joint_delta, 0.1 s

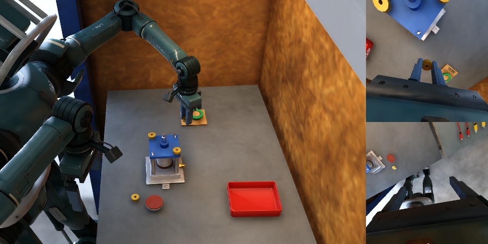R joints 132 53 -96 126 -53 98 -106, 299 -186 366, 0 0 -100, 0 -100 0, 110. L joints 110 62 -120 104 -83 76 79, 442 328 154, -1 0 -100, -65 76 0, 23. Torso joints 451. Base. Camera 610 -768 1105, -12 74 -66, 98 17 2

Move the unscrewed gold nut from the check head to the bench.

L455497480465477450197477 B500500500
